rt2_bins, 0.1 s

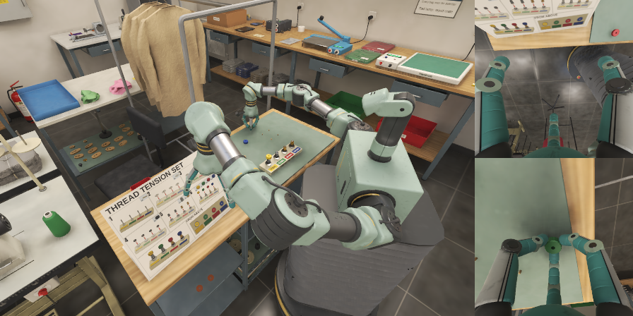R 548 -562 828, 0 0 -100, 23 -97 0, 21, tips 0 -19 146, 15 9 146, -16 10 146. L 503 214 1125, 0 0 -100, -9 -100 0, 142, tips 0 82 147, 71 -41 147, -71 -41 147. Base. Camera 306 666 1664, 20 -73 -66, -97 -24 -3

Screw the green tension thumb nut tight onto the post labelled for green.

0 128 129 135 127 128 135 243 128 128 128 128 128 128 128 128 128 128 128 128 128 128 128 0 128 128 128 128 128 128 128 128 128 128 128 128
